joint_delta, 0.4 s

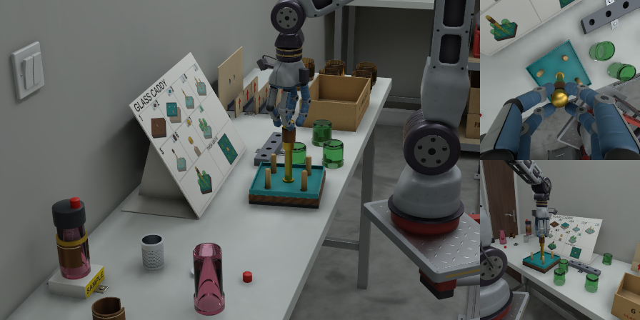R joints 29 -9 127 0 62 120, 600 -156 1004, 0 0 -100, -86 -51 0, 14, tips 19 -15 147, 18 15 147, -18 15 147, -18 -15 147. Torso joints 291. Base. Camera 1241 1464 1672, -28 -87 -40, -95 31 -2

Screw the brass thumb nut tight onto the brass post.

R500501499500501007501t500500500i500500500m500500500r500500500 B500500500
